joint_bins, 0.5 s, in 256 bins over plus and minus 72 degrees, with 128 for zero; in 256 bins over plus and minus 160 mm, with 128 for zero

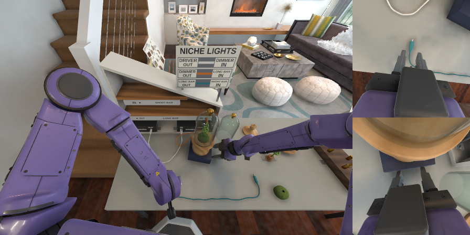R joints 124 22 12 109 -126 13 18, 496 -151 33, 24 49 -84, 97 -7 24, 48. L joints 120 8 47 139 -97 -69 161, 307 65 62, 35 4 -94, 13 -99 1, 29. Torso joints 759. Base. Camera 129 10 674, 68 9 -73, 14 -99 0

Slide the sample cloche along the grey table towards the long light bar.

136 132 122 133 124 129 133 121 128 128 128 128 128 128 128 79 128 128 128 128
